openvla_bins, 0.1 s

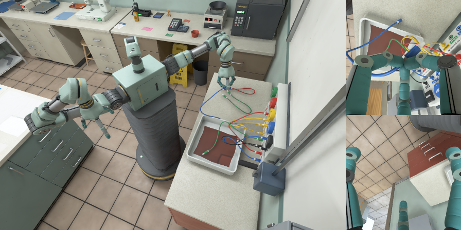R -341 45 873, 8 60 79, 99 -11 -2, 142, tips 0 -82 147, 71 41 147, -71 41 147. L 330 -164 1119, 20 77 61, 88 -42 24, 3, tips 0 11 130, 9 -3 134, -7 -1 134. Base. Camera 1132, -8 -60 -79

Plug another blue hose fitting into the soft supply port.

128 128 128 128 128 128 255 128 128 128 128 128 128 128 128 128 132 119 116 134 157 129 0 128 128 128 128 128 128 128 128 128 128 128 128
